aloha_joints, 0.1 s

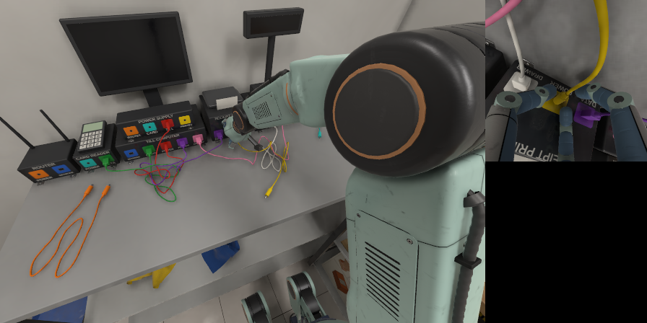R joints -2 11 104 -11 11 -78, 629 18 36, 65 0 -76, 0 100 0, 29, tips 0 -23 147, 19 11 147, -19 11 146. Torso joints 48. Base. Head -21 47. Camera 90 182 490, 64 -24 -73, -35 -94 0
[-0.041, 0.190, 1.814, -0.185, 0.187, -1.365, 0.20, 0.000, -0.023, 0.147, 0.019, 0.011, 0.147, -0.019, 0.011, 0.146, 0.048, 0.000, 0.000, 0.000, -0.360, 0.820]

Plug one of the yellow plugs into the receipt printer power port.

[-0.041, 0.190, 1.814, -0.185, 0.187, -1.365, 0.14, 0.000, -0.018, 0.147, 0.014, 0.008, 0.147, -0.015, 0.009, 0.146, 0.048, 0.000, 0.000, 0.000, -0.360, 0.820]
